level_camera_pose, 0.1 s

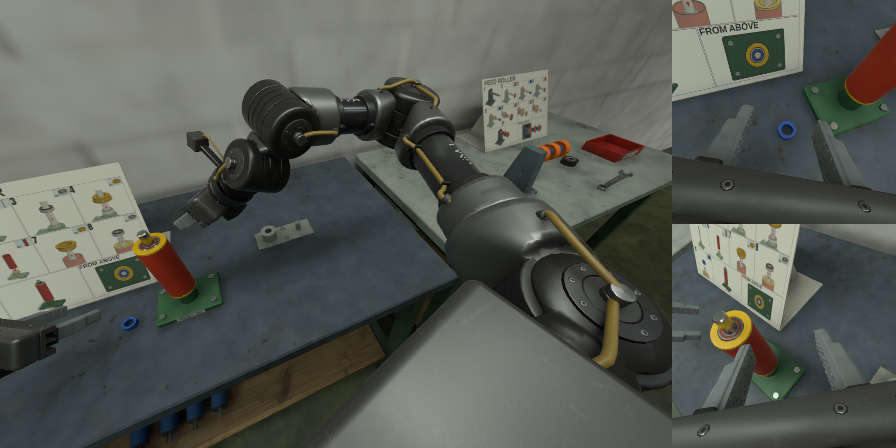R -276 326 374, -77 60 22, 28 1 96, 59. L -486 450 226, 8 64 77, 99 1 -11, 58. Base. Head -39 44. Camera 566, 0 69 72, 100 0 0
R431581344423560522528501596059 L379613306508564577599501489058 B500500500 E500500

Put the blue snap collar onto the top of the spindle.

R440588355429563533542500591059 L382624309517566573597500477058
